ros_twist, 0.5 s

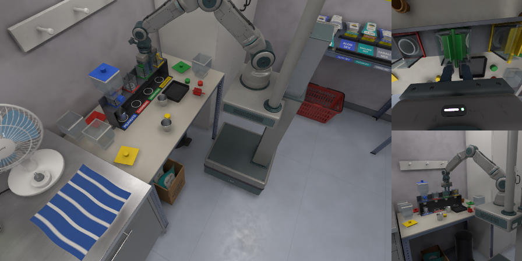R 600 218 179, 0 0 -100, -4 -100 0, 22. Base. Camera -49 995 940, 26 -54 -80, -90 -43 0

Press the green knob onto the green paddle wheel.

twist: {linear: {x: -0.083, y: -0.124, z: -0.021}, angular: {x: 0.00, y: 0.17, z: 0.02}}
gripper: {position: 0.051}
cmd_vel: {linear: {x: 0.000, y: 0.000}, angular: {z: 0.000}}
